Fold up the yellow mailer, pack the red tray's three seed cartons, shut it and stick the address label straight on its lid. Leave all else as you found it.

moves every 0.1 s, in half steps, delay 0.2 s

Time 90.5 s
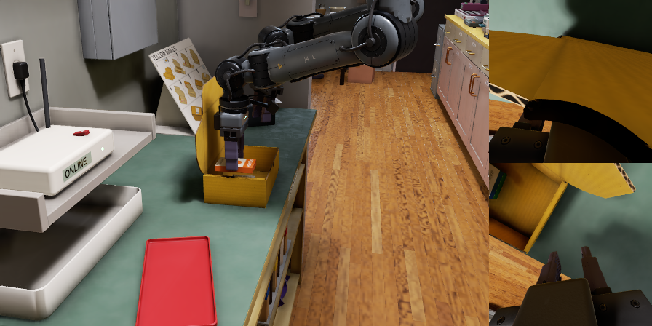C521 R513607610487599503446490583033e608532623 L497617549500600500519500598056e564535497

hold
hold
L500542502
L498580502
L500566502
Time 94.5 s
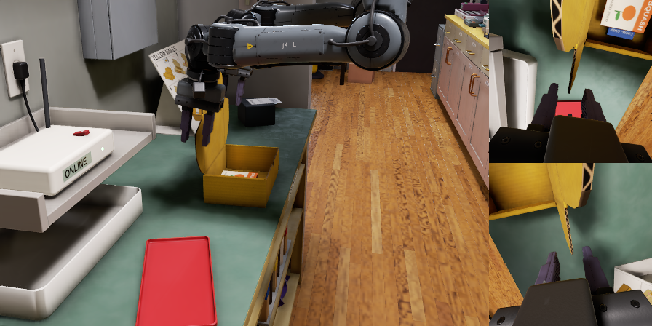C521 R491597614487599503403487519036e585535622 L475597529487599503597513481036e558535484

L504500499500500498500
hold
L498500500
hold
hold
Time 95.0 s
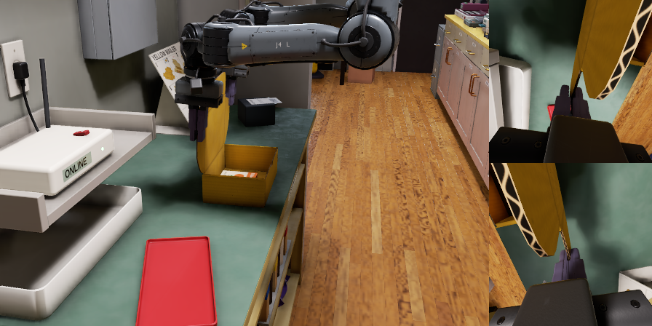C521 R491597611493600502402493518002e581535617 L475596532493600502598507481003e556535490

R504500499500506500500 L504500499500494500500
R523500493498530502500 L524502497502470502500
R544502486495558503500 L546504496504442501500
R549506481495570503500 L553506499504430501500
R535504480493572506500 L542504507507428503500
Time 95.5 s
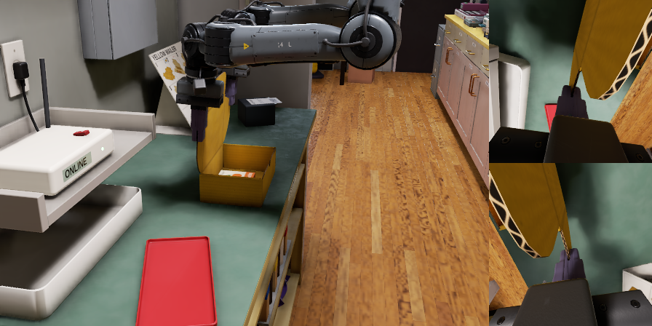C521 R492596610492600502404492528002e584535617 L477596532492600502599508491002e559535488

R526502476493572506500 L534504513507428503500
R525504472493572506500 L532506518506428501500
R520504469493572506500 L531506520508428500500
R518502468493572506500 L529504522508430500500
R511502465491570504500 L524504527508430500500
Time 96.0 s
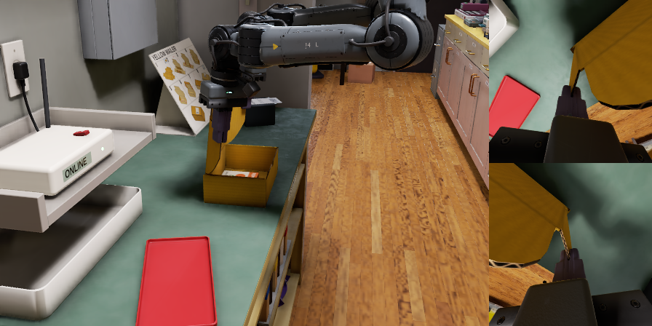C521 R502598604490599502444492582002e596534620 L489598534489599502582508556002e568534480

R505502466490570502500 L517502531510428498500
R499500466490570502500 L511502532510428498500
R499502467493566506500 L511502532510434500500
R509512477496540519500 L518512519510462516500
R524524489503512534500e536484562 L527524502509490533500
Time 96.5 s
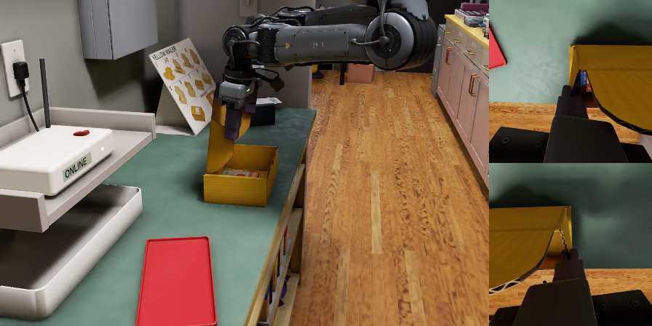C521 R505598595489599503509498600002e597534621 L495598541488599502528501596002e567534479

R539536490508498547500e533478585 L538538496510500545500e495480419
R537544492512496555500e525478570 L538546494509504553500e497484441
R534550497514496556500e522488528 L536552494508504556500e513492477
R530552496514496556518e521498491 L531556493508504556500
R524552497513496552500 L523556493508504554500
